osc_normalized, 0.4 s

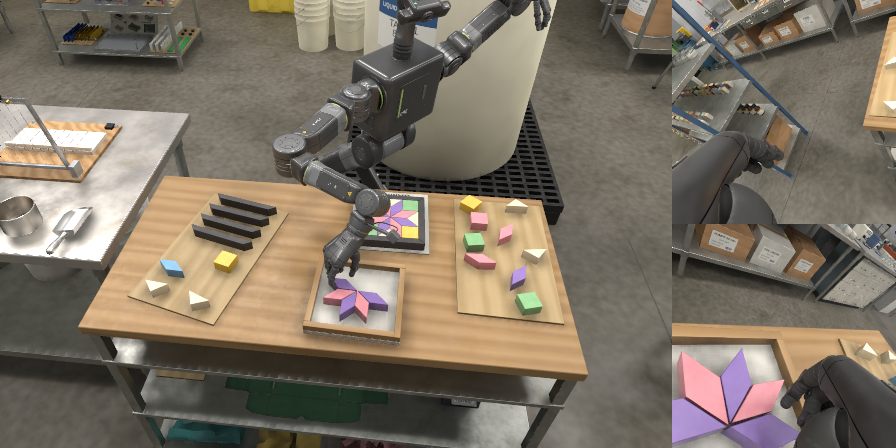R 422 -629 71, 1 -1 -100, -9 -100 1, 27, tips 15 18 124, 15 77 125, 7 43 74, -10 41 66, -21 39 59. L 265 288 452, 0 0 -100, -100 0 0, 96, tips 15 12 123, 21 -106 124, 4 -106 125, -13 -107 122, -28 -104 102. Base. Camera 1071 -1228 1100, -54 48 -69, 67 74 -1

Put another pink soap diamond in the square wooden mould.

[0.208, 0.404, 0.121, -0.008, 0.006, 0.238, 0.41, -0.001, -0.006, 0.000, 0.000, 0.000, 0.000, 0.000, 0.000, 0.000, 0.000, 0.000, 0.000, 0.000, 0.000, 0.000, -0.001, 0.001, 0.000, 0.000, 0.000, 0.000, -1.00, 0.000, 0.000, 0.000, 0.000, 0.000, 0.000, 0.000, 0.000, 0.000, 0.000, 0.000, 0.000, 0.000, 0.000, 0.000, 0.000, 0.000, 0.000]
